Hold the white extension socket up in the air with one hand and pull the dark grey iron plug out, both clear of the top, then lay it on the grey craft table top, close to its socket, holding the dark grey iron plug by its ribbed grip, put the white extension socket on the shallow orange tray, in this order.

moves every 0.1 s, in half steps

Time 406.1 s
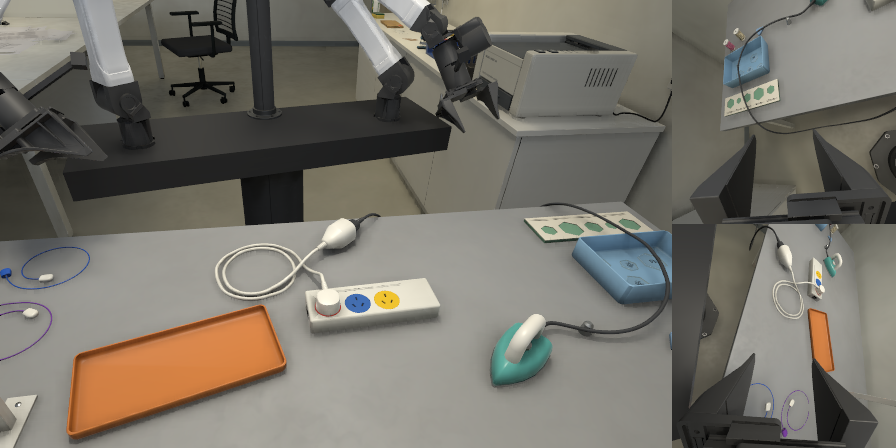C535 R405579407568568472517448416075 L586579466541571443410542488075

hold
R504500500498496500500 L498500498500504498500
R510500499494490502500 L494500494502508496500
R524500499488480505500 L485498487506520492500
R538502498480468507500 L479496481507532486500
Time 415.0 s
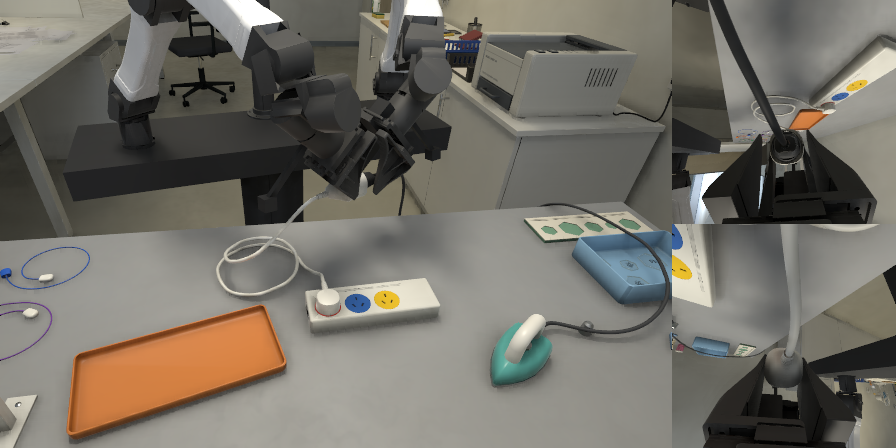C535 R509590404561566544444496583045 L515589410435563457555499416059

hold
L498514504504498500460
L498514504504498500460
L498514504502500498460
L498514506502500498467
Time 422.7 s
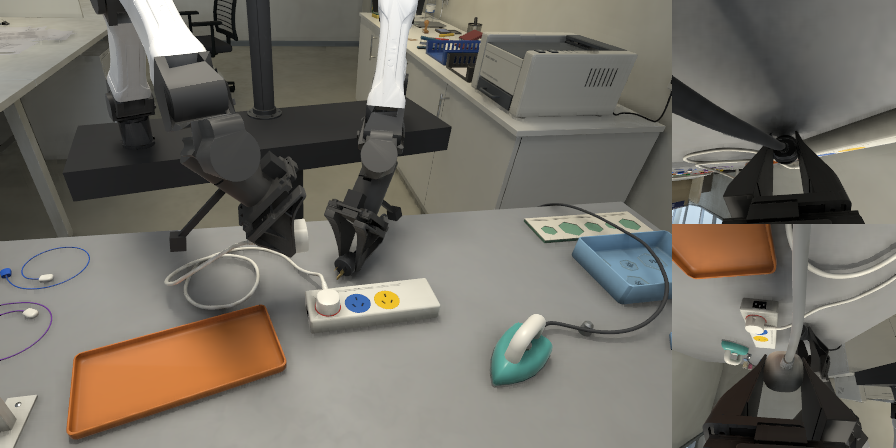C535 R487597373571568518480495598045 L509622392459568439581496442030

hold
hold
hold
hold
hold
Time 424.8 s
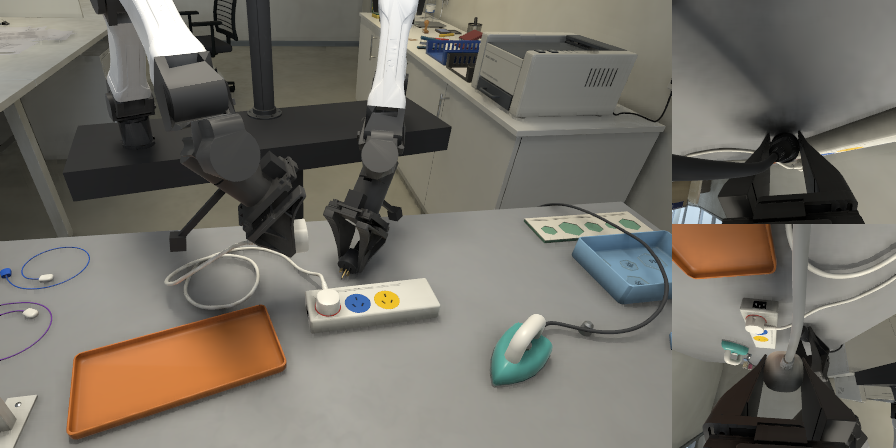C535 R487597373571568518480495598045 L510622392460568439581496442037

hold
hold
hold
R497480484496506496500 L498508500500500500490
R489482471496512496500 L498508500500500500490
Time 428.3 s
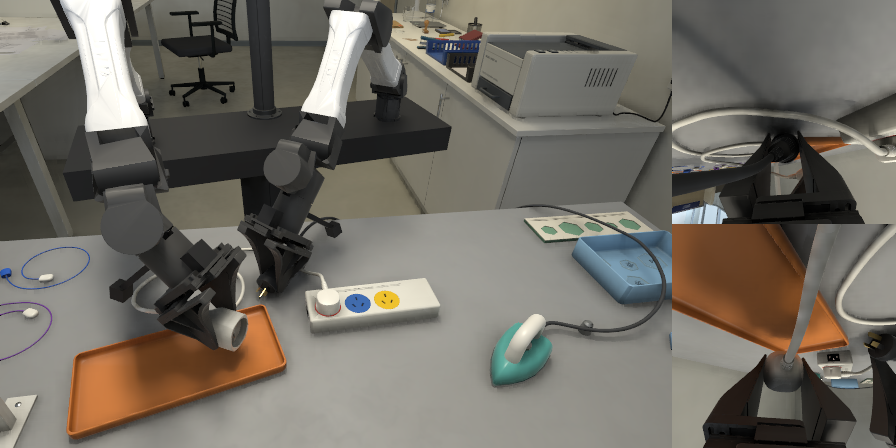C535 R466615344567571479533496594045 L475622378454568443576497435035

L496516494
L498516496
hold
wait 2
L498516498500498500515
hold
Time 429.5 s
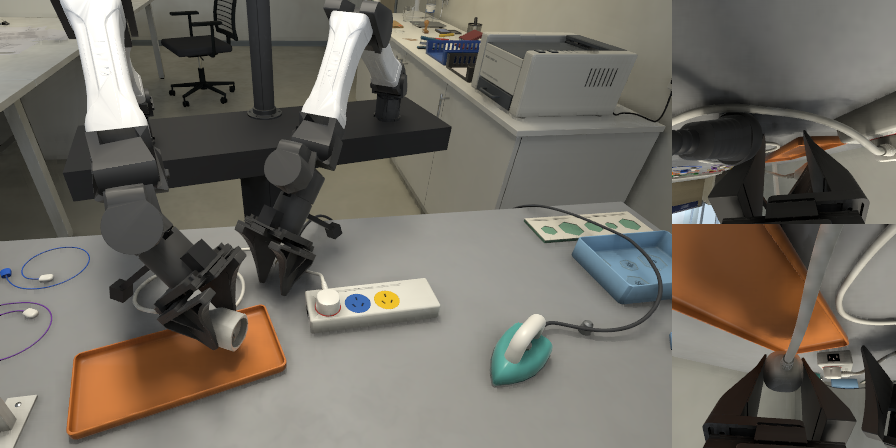C535 R466615344567571479533496594045 L475621378454568443576496435050

hold
hold
hold
hold
hold
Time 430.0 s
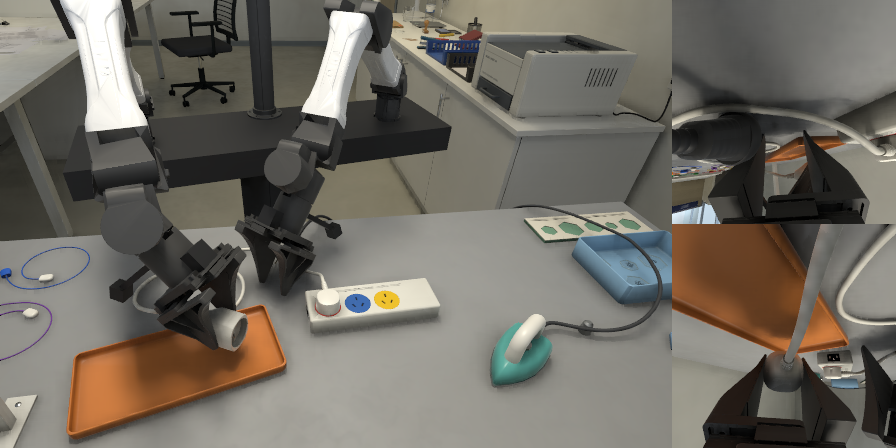C535 R466615344567571479533496594045 L475621378454568443576496435050

hold
hold
hold
hold
hold
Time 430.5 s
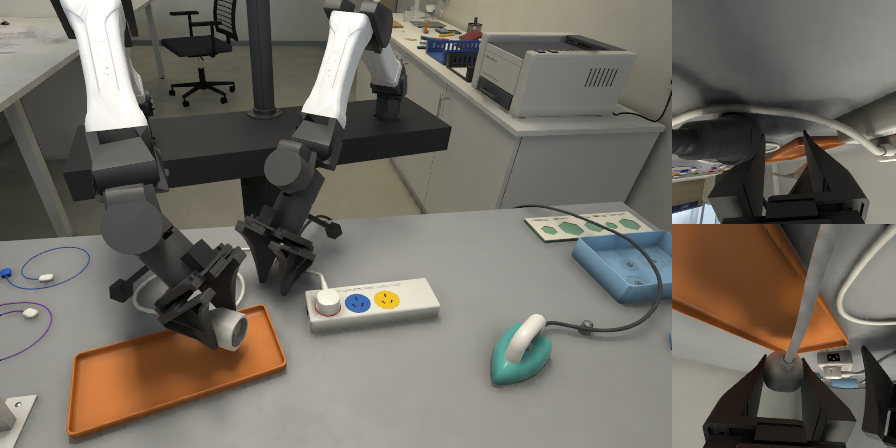C535 R466615344567571479533496594045 L475621378454568443576496435050

hold
hold
hold
hold
hold
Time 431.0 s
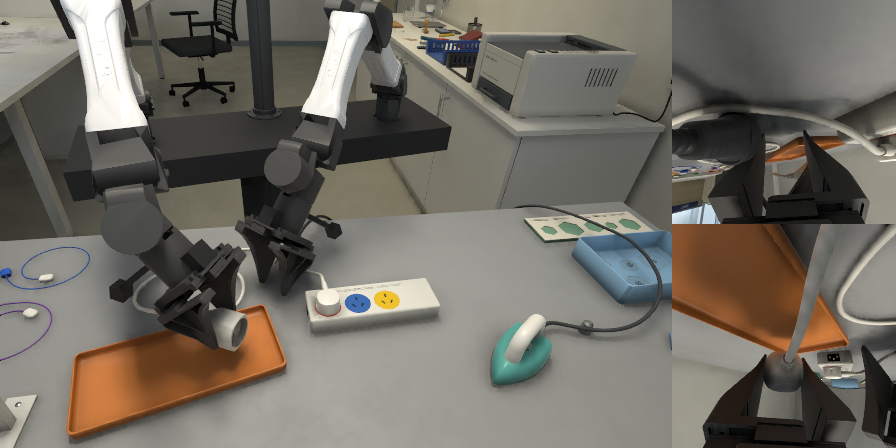C535 R466615344567571479533496594045 L475621378454568443576496435050

hold
L496508500
L496494500
L496472502
R501504490 L498446502
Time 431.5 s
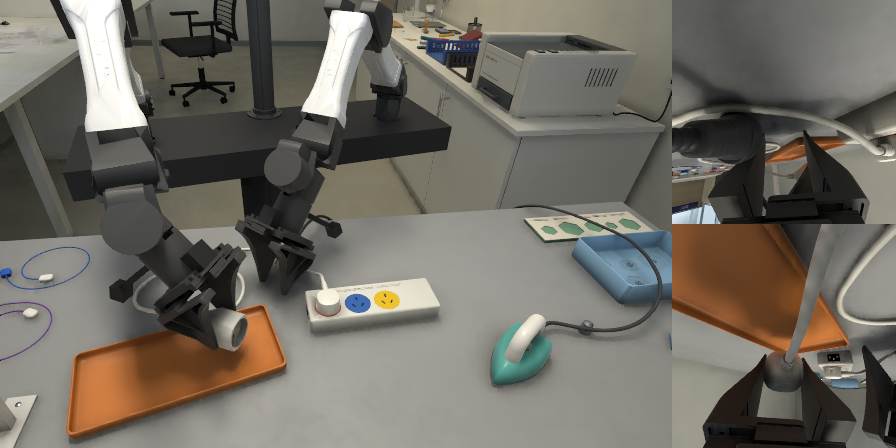C535 R466615344567571479533496594045 L475621378455569443576497435050

R506510496 L500420502
R508520502496504500500 L502398504494500502512
R511532511 L515392517
R515542519 L532400538494500502522
R513542513500500500500 L547420554
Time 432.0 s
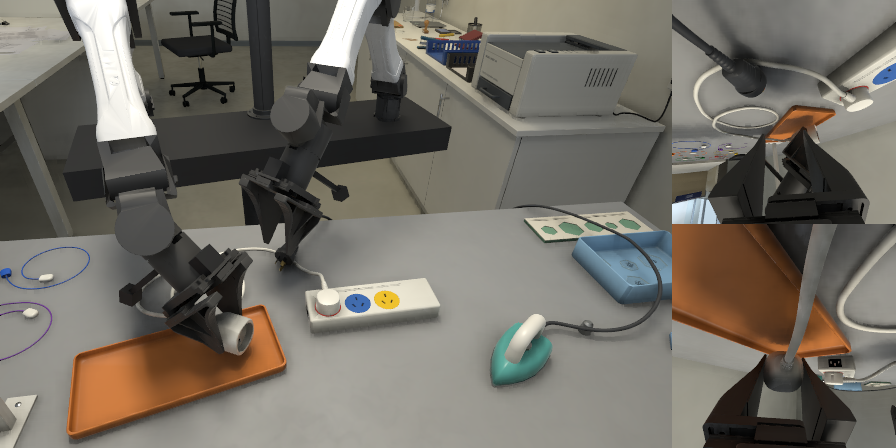C535 R469619345567570477534498594045 L479601383454567442576496435050

R506540506 L555436559502500500525
R500532502 L549454550
R498526502 L534468536
L517480521
hold
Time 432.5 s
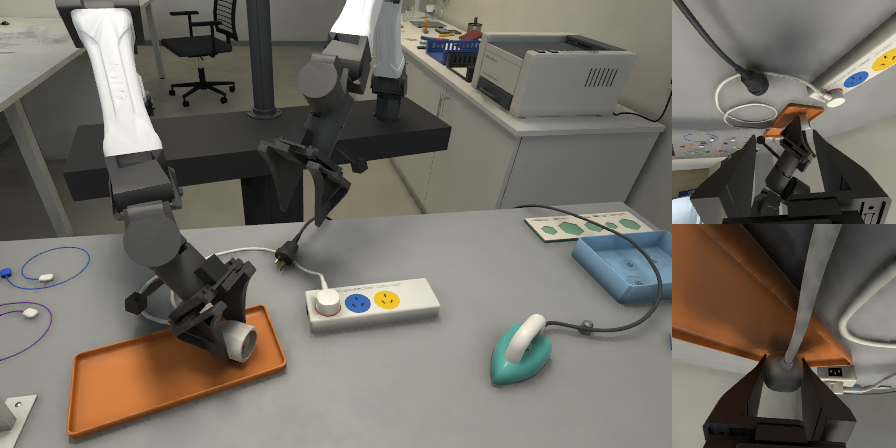C535 R469622345568570477534498594045 L487594391455568442577496436075

R500514504
hold
R498514504502500500522
hold
hold
hold
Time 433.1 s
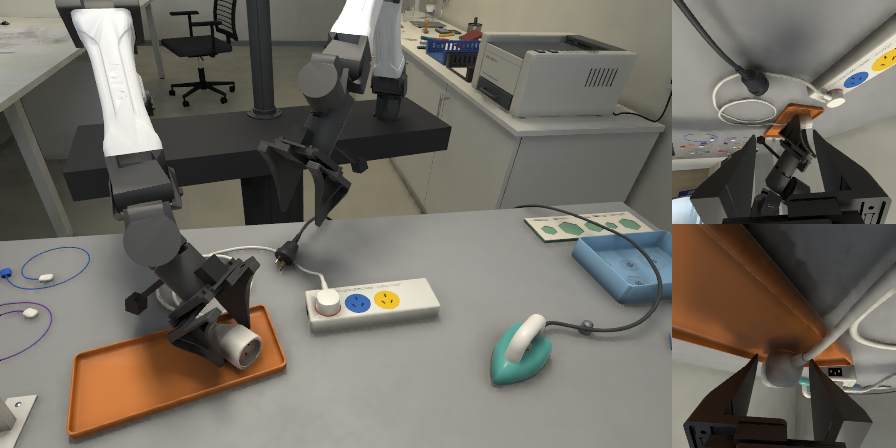C535 R469622345568570477534498594067 L487594391455568442577496436075

hold
R498506504
R496494504
R492474508
R486446509502500500503
R478416507
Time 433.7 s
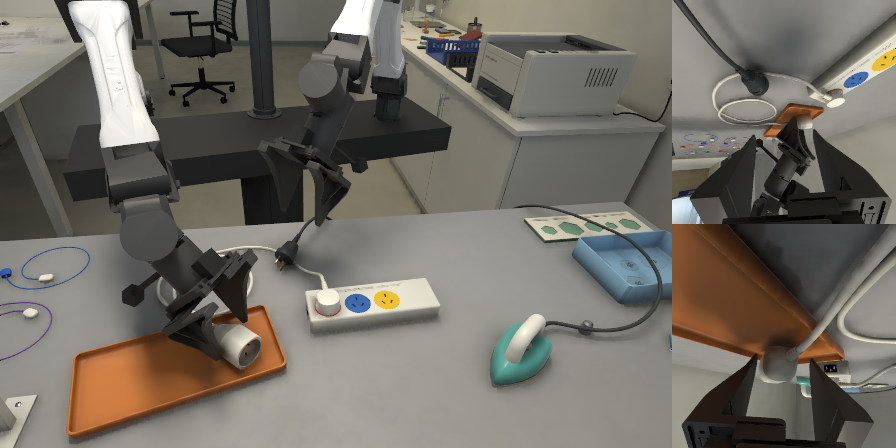C535 R467619346567571478535496594070 L487594391455568442577496436075

R470398506496498498505
R460394508
R457404512
R463426516
R473450515
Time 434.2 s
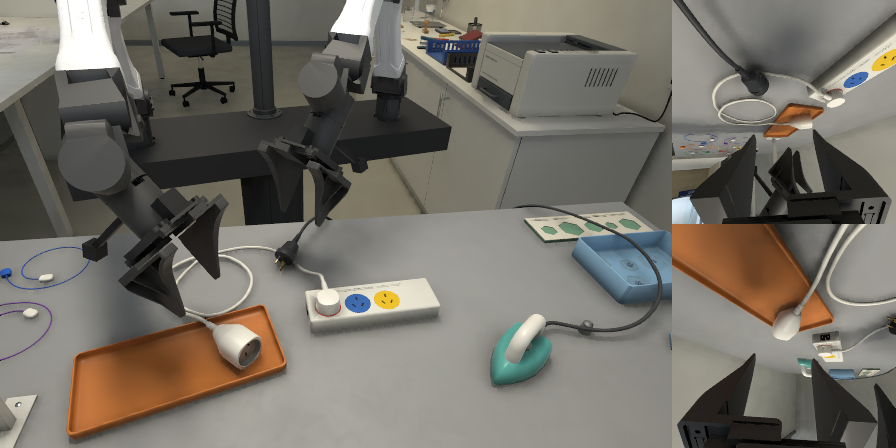C535 R459599347567570477534498594074 L487594391455568442577496436075

R483470513
hold
hold
hold
hold
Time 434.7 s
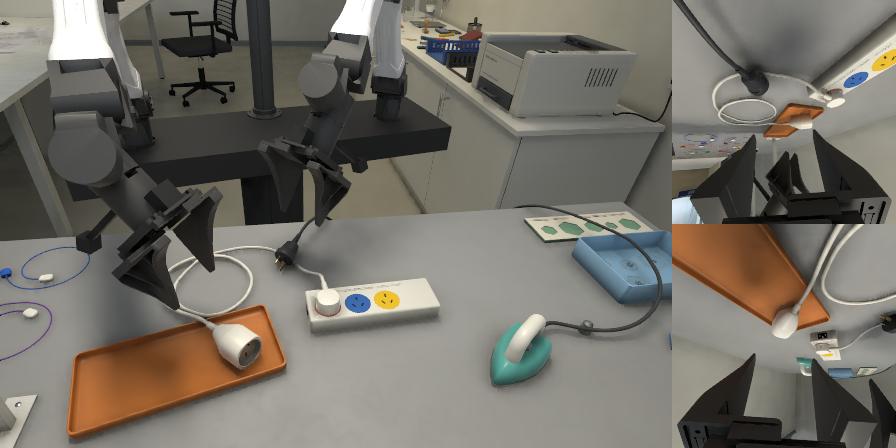C535 R458597348567571477534497594074 L487594391455568442577496436075

hold
hold
hold
hold
hold
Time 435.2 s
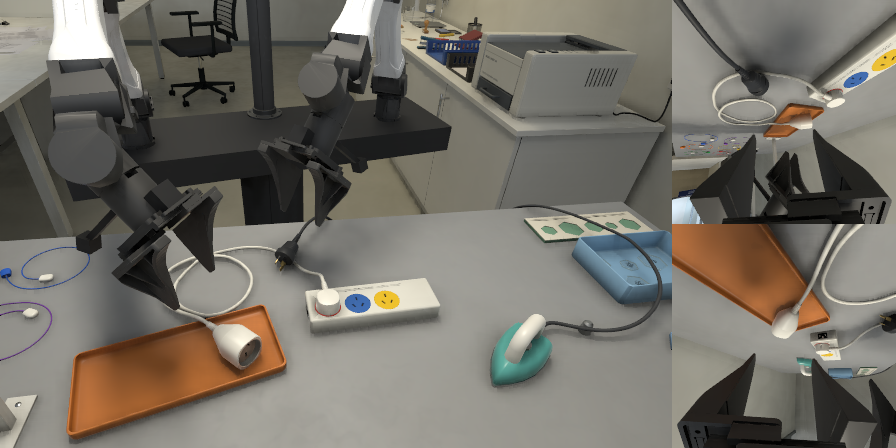C535 R458597348567571477534497594074 L487594391455568442577496436075

done
